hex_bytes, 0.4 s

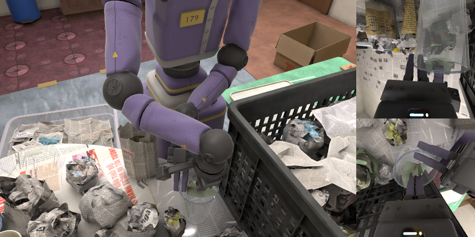R 55 568 384, -9 98 19, -33 -21 92, 2. L 6 588 392, -8 57 -82, 98 -11 -18, 8. Camera 721, 0 68 73, 100 0 0

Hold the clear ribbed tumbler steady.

7D97A79E1800800800FFF8007FF800800800800EDF
